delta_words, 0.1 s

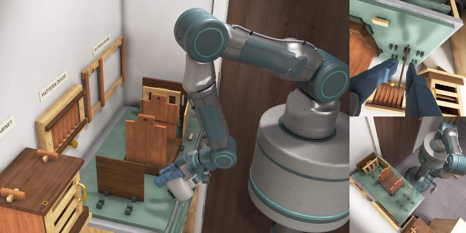R -8 835 970, -74 65 19, -27 -4 -96, 24. Base. Camera 967, 2 52 85, 100 -5 0

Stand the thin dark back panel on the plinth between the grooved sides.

R left 7 down 6 away 3 tipaway 4 ccw 1 tipleft 7 B500500500
